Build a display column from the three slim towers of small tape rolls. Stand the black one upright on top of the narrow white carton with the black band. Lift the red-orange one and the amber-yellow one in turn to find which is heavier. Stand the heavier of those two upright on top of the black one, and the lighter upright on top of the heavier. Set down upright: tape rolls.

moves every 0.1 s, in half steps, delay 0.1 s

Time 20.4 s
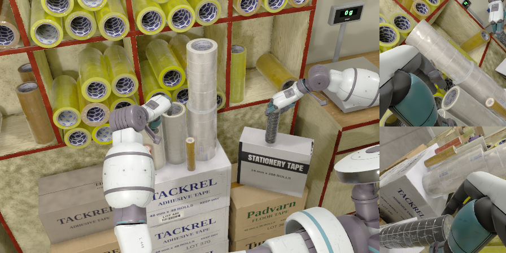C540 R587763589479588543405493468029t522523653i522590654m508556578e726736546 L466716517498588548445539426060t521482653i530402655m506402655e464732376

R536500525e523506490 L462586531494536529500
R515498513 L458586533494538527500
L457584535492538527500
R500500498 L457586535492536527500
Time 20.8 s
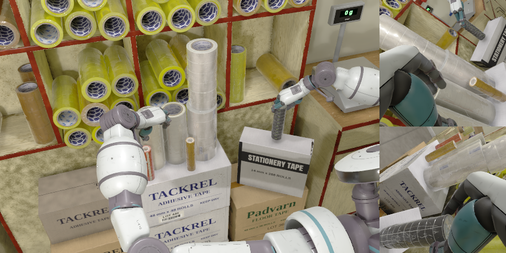C540 R593763594480588543405493468029t522523653i522590654m508556578e731737544 L458733523494589545421523443060t521482653i530402655m506402655e464723382

L461582537494534527500
L466574535494530523500
L474562530493526519500
L482548523495520512500
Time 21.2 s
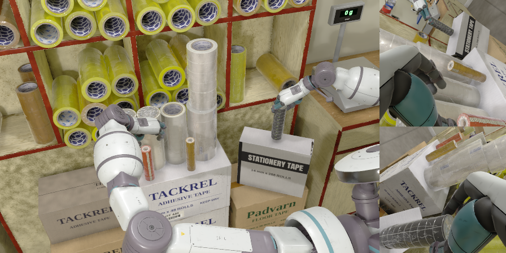C540 R593763594480588543405494468029t522523653i522590654m508556578e731737544 L450750530489590543407506463060t521482653i530402655m506402655e465714395

L487534517499514508500
L495520508498508506500e499506516
L498506502e498508504
Le500504498
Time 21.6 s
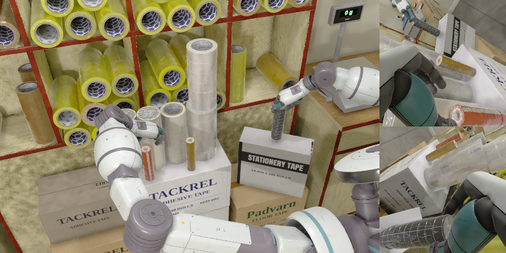C540 R593763594480588543405494468029t522523653i522590654m508556578e731737544 L448757533488590542404500472060t521482653i530402655m506402655e465713403

hold
hold
R500504500
R498510500
